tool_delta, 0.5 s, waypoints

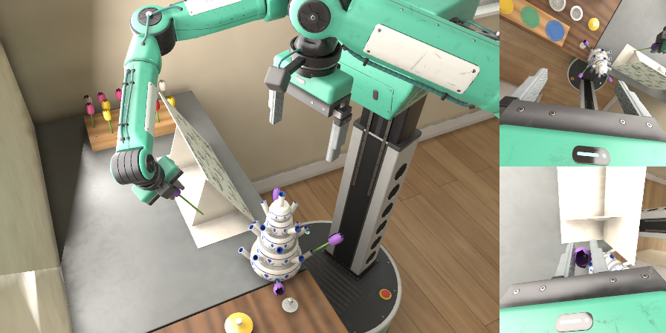R -173 829 783, 29 84 46, 69 -52 50, 24. L 93 443 545, -1 100 0, -68 -1 73, 110. Base. Camera 1862, 1 69 73, 100 -2 0

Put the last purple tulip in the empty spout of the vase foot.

R394496577497498500499 L500500500 B500500500
